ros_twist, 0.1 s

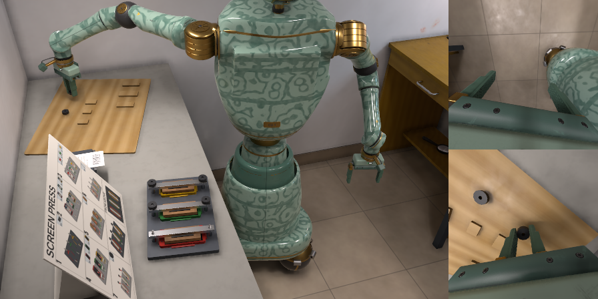R -109 -768 847, 1 0 -100, -67 -74 0, 25. L 83 406 528, 1 0 -100, 0 -100 0, 110. Base. Camera 1432 -195 1744, -79 2 -61, 2 100 0

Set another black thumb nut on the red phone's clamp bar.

right_twist: {linear: {x: 0.185, y: 0.135, z: 0.084}, angular: {x: -0.03, y: 0.05, z: 0.69}}
right_gripper: {position: 0.016}
left_twist: {linear: {x: 0.000, y: 0.000, z: 0.000}, angular: {x: 0.00, y: 0.00, z: 0.00}}
left_gripper: {position: 0.110}
cmd_vel: {linear: {x: 0.000, y: 0.000}, angular: {z: 0.00}}
